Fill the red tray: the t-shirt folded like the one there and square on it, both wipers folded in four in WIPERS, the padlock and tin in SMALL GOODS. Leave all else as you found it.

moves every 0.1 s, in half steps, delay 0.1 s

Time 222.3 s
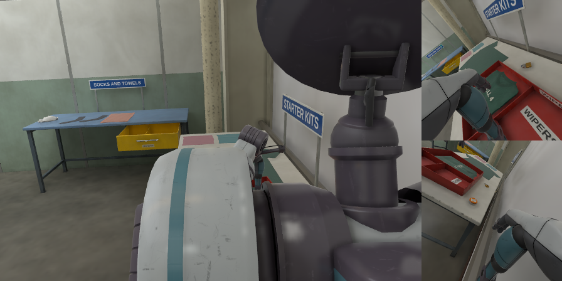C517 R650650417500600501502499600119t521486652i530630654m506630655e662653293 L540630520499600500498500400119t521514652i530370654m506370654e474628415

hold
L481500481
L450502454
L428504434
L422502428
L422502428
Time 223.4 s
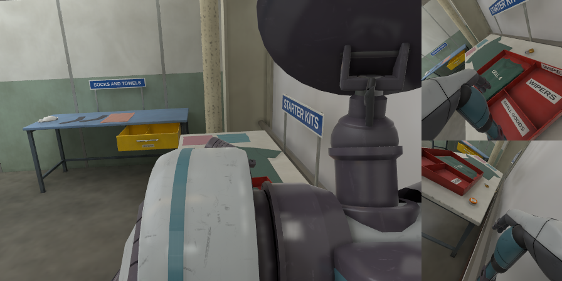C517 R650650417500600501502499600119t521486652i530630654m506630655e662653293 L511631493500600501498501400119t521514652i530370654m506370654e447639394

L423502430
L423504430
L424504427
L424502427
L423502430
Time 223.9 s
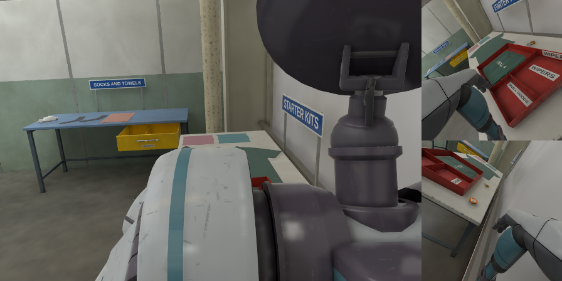C517 R650650417500600501502499600119t521486652i530630654m506630655e662653293 L489632472500600501498501400119t521514652i530370654m506370654e428641375

L423502430
L423504430
L424502429
L424502429
L424502429
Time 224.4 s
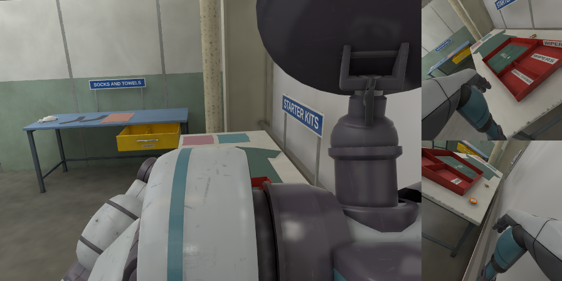C517 R649650417500600501502499600119t521486652i530630654m506630655e662653293 L469632453500600500497500400119t521514652i530370654m506370654e411638350

L425504431e464484392
L425504431e477490392
L425504431
L425504431
L444502448
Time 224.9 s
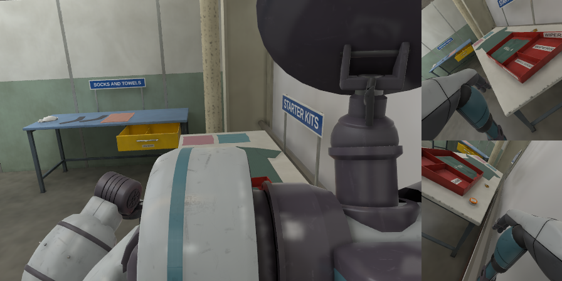C517 R650650417500600501502499600119t521486652i530630654m506630655e662653293 L448633434500600500497500400119t521514652i530370654m506370654e403634321

L474502475
hold
L501500504
L501500502500500500500
hold
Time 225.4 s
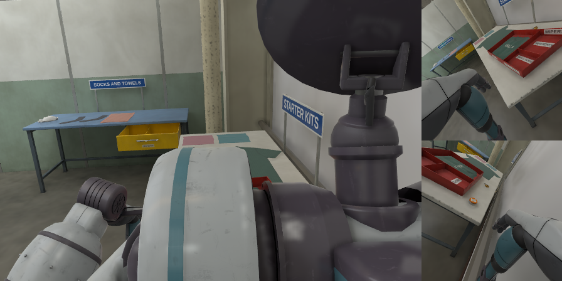C517 R650650417500600501502499600119t521486652i530630654m506630655e662653293 L443633429499600500498500400119t521514652i530370654m506370654e403633311

E503500
E519499
E548498
E583497
E613496
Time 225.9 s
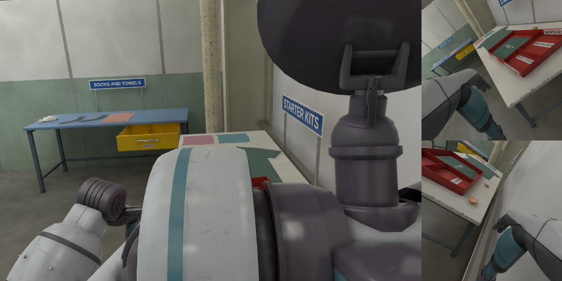C517 R650650417500600501502499600119t521486652i530630654m506630655e662653293 L443633429500600500498500400119t521514652i530370654m506370654e403634311

E631495
E635494
E623495
E597496
E561498
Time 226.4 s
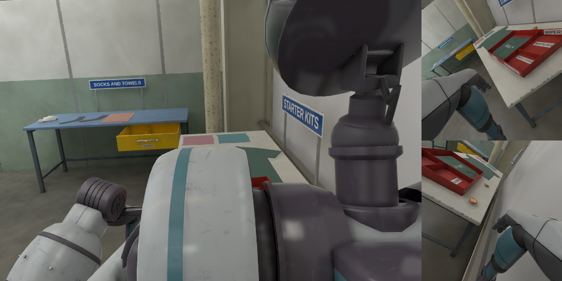C517 R650650417500600501502499600119t521486652i530630654m506630655e662653293 L443633429500600500498500400119t521514652i530370654m506370654e403634311

hold
hold
hold
hold
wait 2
E499500
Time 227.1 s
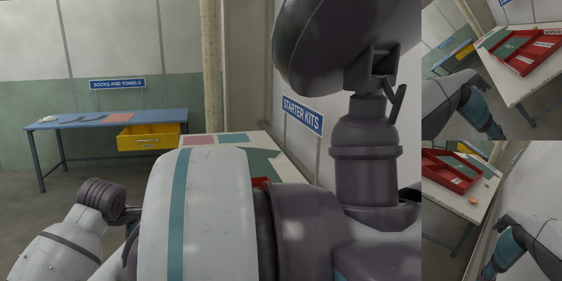C517 R650650417500600501502499600119t521486652i530630654m506630655e662653293 L443633429500600500498500400119t521514652i530370654m506370654e403634311

E484500
E456500
E422500
E397500
E390500
E403500
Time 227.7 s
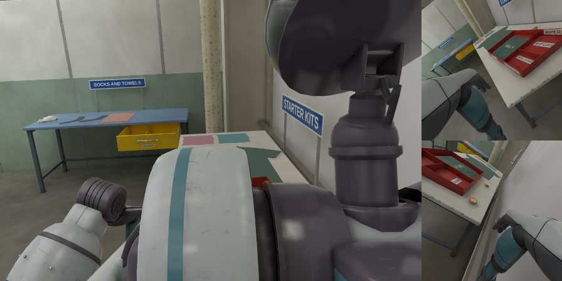C517 R650650417500600501502499600119t521486652i530630654m506630655e662653293 L443633429500600500498500400119t521514652i530370654m506370654e403634311

E435500
hold
hold
hold
hold
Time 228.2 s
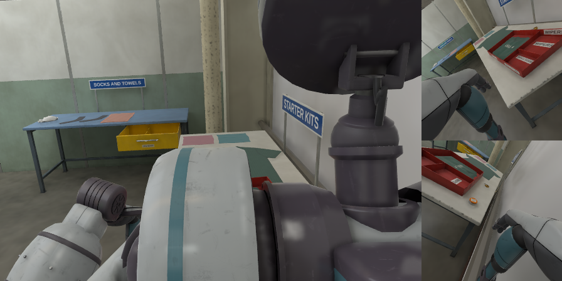C517 R650650417500600501502499600119t521486652i530630654m506630655e662653293 L443633429500600500498500400119t521514652i530370654m506370654e403634311

hold
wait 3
B500502500
B501504500
B501505500
B502507500
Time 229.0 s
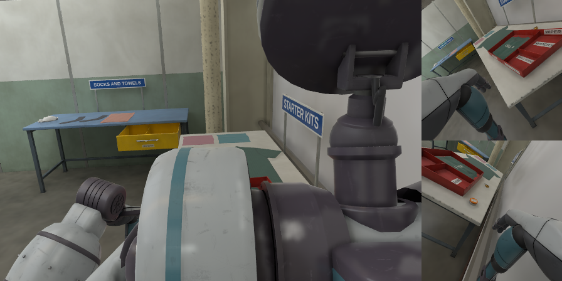C517 R649650417500600501502499600119t521486652i530630654m506630655e662653293 L442633429500600500498500400119t521514652i530370654m506370654e403634311

B502508500
B502510500
B502511500
L498500500 B503513500
B503515500
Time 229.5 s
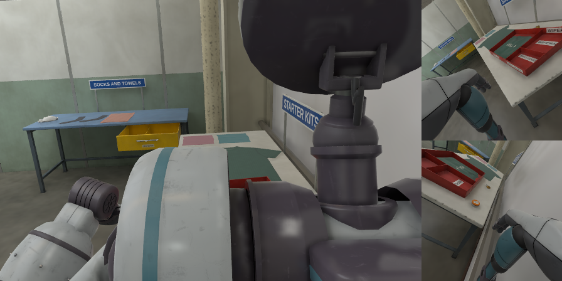C517 R644650419500600501502499600119t521486652i530630654m506630655e657653294 L437633430500600500498500400119t521514652i530370654m506370654e398634312

B503516500
B504517500
B504519500
B505521500
B505522500
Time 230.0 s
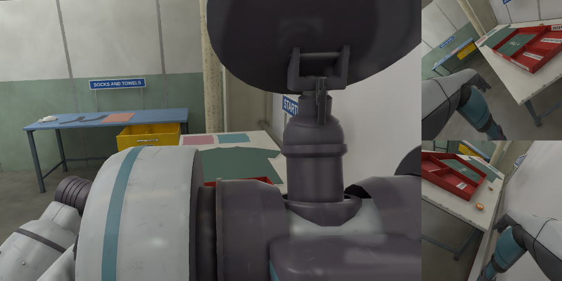C517 R635650421500600501502499600119t521486652i530630654m506630655e648653296 L428633433500600500498500400119t521514652i530370654m506370654e389634314

B505523500
B505524500
B505525500
B506527500
B506528500
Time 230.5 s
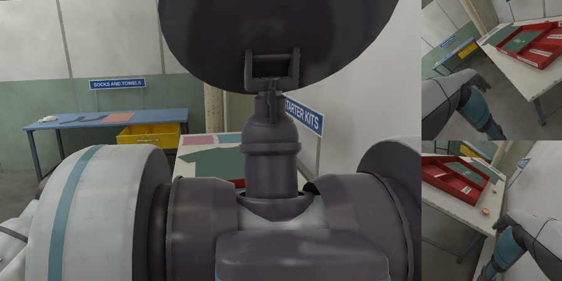C517 R622650424500600501502499600119t521486652i530630654m506630655e636653299 L415633436500600500498500400119t521514652i530370654m506370654e377634317

B506530500
B507531500
B507532500
B507532500
B507533500
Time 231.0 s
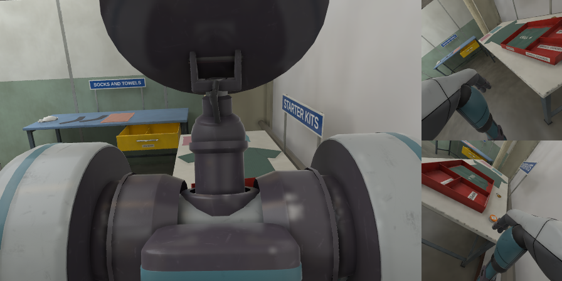C517 R607650427500600501502499600119t521486652i530630654m506630655e620653303 L401633439500600500498500400119t521514652i530370654m506370654e361634321

B508534500
B508536500
B508537499
B508537499
B508538500
